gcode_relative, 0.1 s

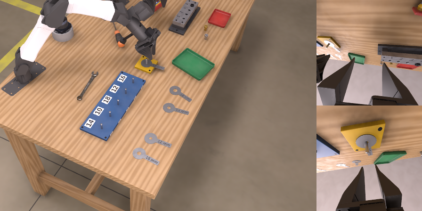R 453 82 77, 70 17 -69, -24 97 0, 32. L 322 315 119, 58 -12 -81, 11 99 -6, 75. Camera 1084 -881 1238, -31 52 -80, 82 57 5

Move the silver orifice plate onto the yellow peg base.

T1 G91 G1 X-11.7 Y-8.7 Z11.5
